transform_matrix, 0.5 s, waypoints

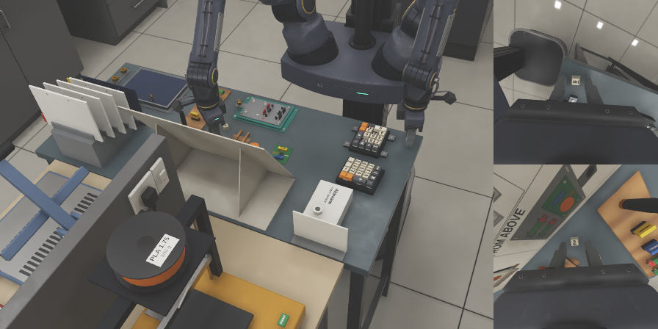R 486 -305 36, 0 0 -100, -68 -74 0, 36. L 307 233 19, 0 0 -100, 98 22 0, 36. Camera 1436 345 1106, -59 -35 -73, -40 91 -11
right matrix: 0.737 -0.676 0.000 0.486 -0.676 -0.737 -0.003 -0.305 0.002 0.002 -1.000 0.036; gripper: 0.036
left matrix: -0.216 0.976 -0.004 0.307 0.976 0.216 0.000 0.233 0.000 -0.004 -1.000 0.019; gripper: 0.036

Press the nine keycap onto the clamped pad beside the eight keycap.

right matrix: 0.737 -0.676 0.000 0.485 -0.676 -0.737 -0.003 -0.305 0.002 0.002 -1.000 0.037
left matrix: -0.216 0.976 -0.004 0.306 0.976 0.216 0.000 0.233 0.001 -0.004 -1.000 0.014; gripper: 0.009
